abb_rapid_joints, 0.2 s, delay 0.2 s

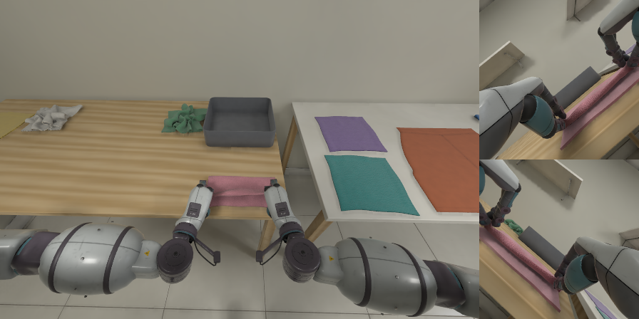R joints 54 53 -81 134 -48 -73 85, 554 -110 820, 71 -1 -70, 69 18 70, 0, tips 20 48 154, 25 67 155, 6 66 155. L joints 76 54 -105 134 -46 -83 96, 552 115 821, 71 0 -71, -70 17 -70, 0, tips 21 -46 153, 31 -64 155, 5 -61 153. Torso joints 442. Base. Head 0 49. Camera 212 0 1394, 66 0 -75, 0 -100 0
T_ROB_R: MoveAbsJ [54.1,53.5,-80.5,133.7,-48.1,-73.4,85.3], vmax, fine, tool0;
T_ROB_R: g_MoveTo 0.0;
T_ROB_R: Set_thumb [19.5,47.7,154.0];
T_ROB_R: Set_index [25.2,67.3,155.5];
T_ROB_R: Set_middle [5.6,65.8,155.0];
T_ROB_L: MoveAbsJ [75.7,54.0,-104.7,134.1,-45.7,-82.6,95.7], vmax, fine, tool0;
T_ROB_L: g_MoveTo 0.0;
T_ROB_L: Set_thumb [20.8,-46.0,152.9];
T_ROB_L: Set_index [31.4,-63.9,155.4];
T_ROB_L: Set_middle [5.5,-61.4,153.4];
Set_torso [441.9];
Set_base [0.0,0.0,0.0];
Set_head [-0.1,48.7];

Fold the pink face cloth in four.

T_ROB_R: MoveAbsJ [53.7,53.4,-80.6,133.6,-48.5,-73.5,85.4], vmax, fine, tool0;
T_ROB_R: Set_thumb [24.7,79.9,140.4];
T_ROB_R: Set_index [28.9,43.9,145.8];
T_ROB_R: Set_middle [6.6,56.8,150.0];
T_ROB_L: MoveAbsJ [75.2,54.0,-104.9,134.1,-46.2,-82.7,95.7], vmax, fine, tool0;
T_ROB_L: Set_thumb [24.9,-74.0,142.0];
T_ROB_L: Set_index [28.3,-41.9,145.8];
T_ROB_L: Set_middle [6.4,-54.4,149.4];
